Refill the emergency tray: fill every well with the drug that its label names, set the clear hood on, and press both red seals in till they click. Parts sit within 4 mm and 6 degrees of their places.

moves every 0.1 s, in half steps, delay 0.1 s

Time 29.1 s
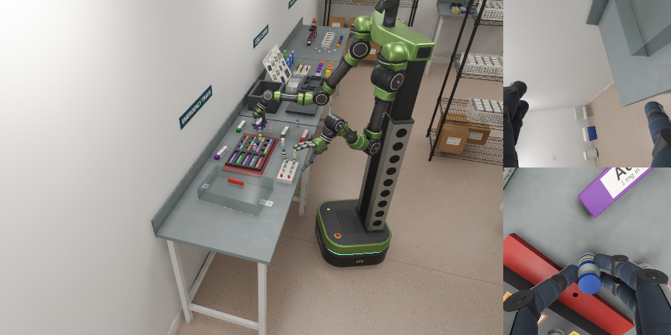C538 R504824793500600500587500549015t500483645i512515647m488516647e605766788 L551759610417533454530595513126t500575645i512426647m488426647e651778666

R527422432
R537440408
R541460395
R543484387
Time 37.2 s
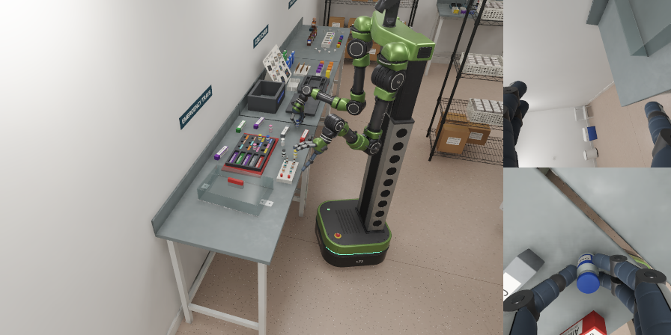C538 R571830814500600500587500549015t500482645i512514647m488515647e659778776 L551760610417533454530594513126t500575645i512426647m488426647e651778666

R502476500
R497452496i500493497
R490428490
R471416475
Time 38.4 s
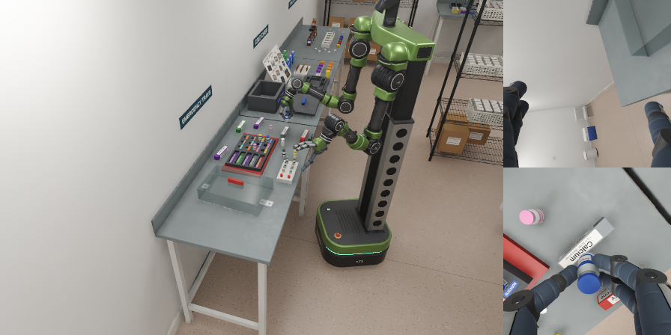C538 R546806791501600501587499549015t500483645i512514646m488515647e639778783 L551760610418533454530594513126t500575645i512426647m488426647e651778666

R403490411
R405496409
R405500409
R405504411
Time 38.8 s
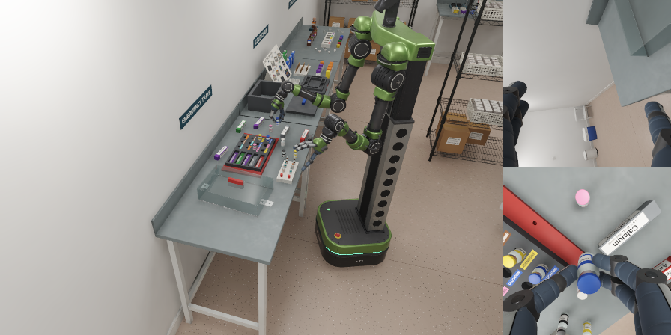C538 R529805775501600500587499549015t500483645i512514646m488515647e624775781 L551760610418533454530594513126t500575645i512426647m488426647e651778666

R405508411
R406516413
R408526413
R415538419
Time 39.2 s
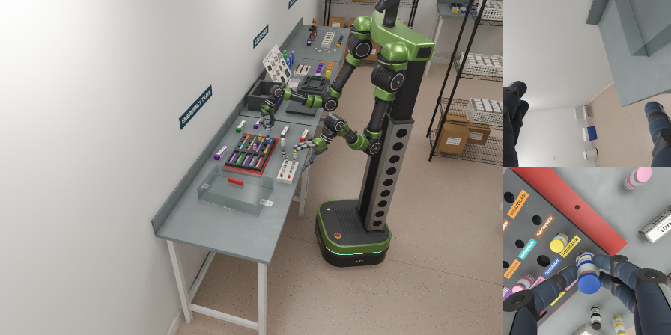C538 R512807760501600500587499549015t500483645i512514646m488515647e610769776 L551760610418533454530594513126t500575645i512426647m488426647e651778666

R427550431
R449556452
R471554475
R490542492
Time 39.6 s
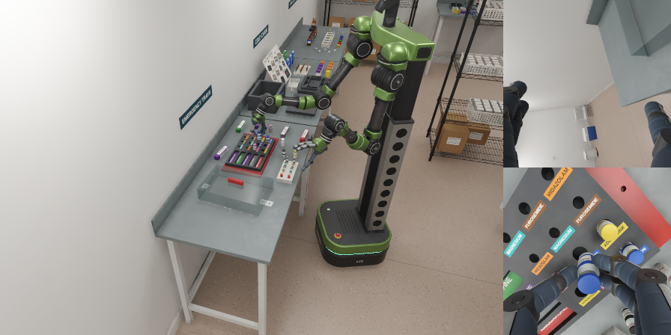C538 R500815749501600500587499549015t500483645i512514646m488515647e600763772 L551760610418533454530594513126t500575645i512426647m488426647e651778666

R500524500
hold
hold
hold
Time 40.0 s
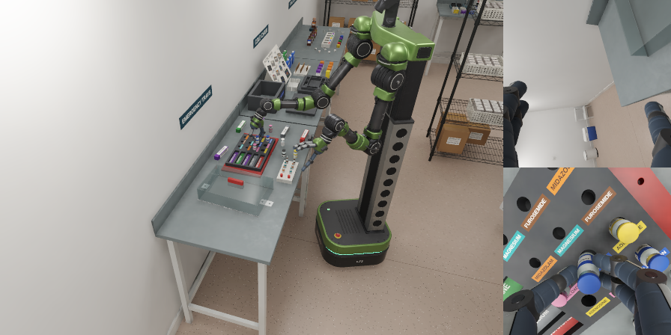C538 R499820748500600500587500549015t500483645i512514646m488515647e600763772 L551759610417533454530595513126t500575645i512426647m488426647e651778666

hold
R502502502500500498500
R502504502501500496500
R502506500501500496500
R502508500
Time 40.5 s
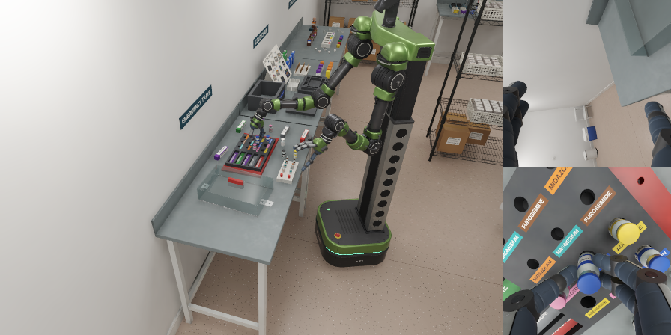C538 R499820748502600501587498549015t500483645i512514646m488515647e599763772 L551760610417533454530594513126t500575645i512426647m488426647e651778666

R502510500
R502512502
R502512502500500500500
R502512502
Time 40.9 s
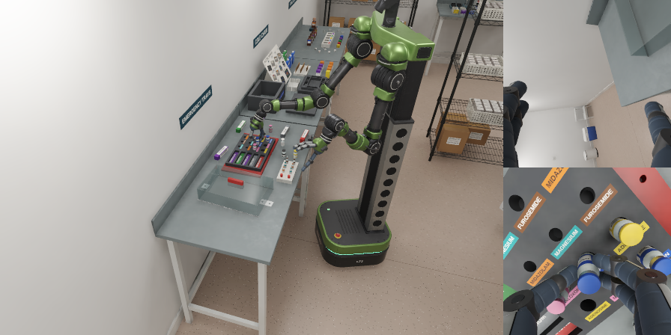C538 R500823748502600501587497549015t500483645i512514646m488515647e599762772 L551760610417533454530594513126t500575645i512426647m488426647e651778666

R502510502t500508498m500492497
R502510500
R502510500
R502512500
